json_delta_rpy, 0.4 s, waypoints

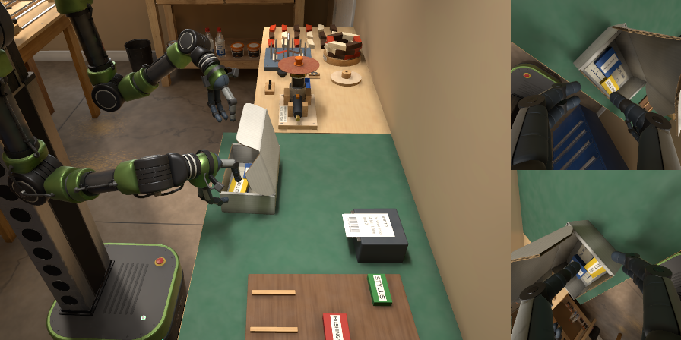R 541 -172 123, 43 37 -82, -61 -55 -57, 53, tips 0 -31 145, 12 30 147, -12 47 148. L 510 85 176, 25 -33 -91, 62 -67 41, 42, tips 0 29 145, 12 -30 146, -12 -30 146. Base. Camera 674 -935 813, -6 77 -64, 100 6 -3

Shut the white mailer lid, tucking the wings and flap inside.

{"right": {"position": {"x": 6.0, "y": -67.3, "z": 23.1}, "rotation": {"roll": 0.8, "pitch": 12.8, "yaw": 3.7}, "grip": 0.36, "thumb": {"thumb_x": 0.0, "thumb_y": -0.3, "thumb_z": 0.0}, "index": {"index_x": 0.0, "index_y": 0.3, "index_z": 0.1}, "middle": {"middle_x": 0.0, "middle_y": -16.0, "middle_z": -2.1}}, "left": {"position": {"x": 43.5, "y": 85.7, "z": -21.1}, "rotation": {"roll": -3.6, "pitch": 4.9, "yaw": -2.2}, "grip": 0.36, "thumb": {"thumb_x": 0.0, "thumb_y": 2.9, "thumb_z": 0.9}, "index": {"index_x": 0.0, "index_y": -0.8, "index_z": 0.8}, "middle": {"middle_x": 0.0, "middle_y": -0.6, "middle_z": 1.0}}, "base": {"forward": -0.2, "left": 0.1, "turn_left": 0.0}}
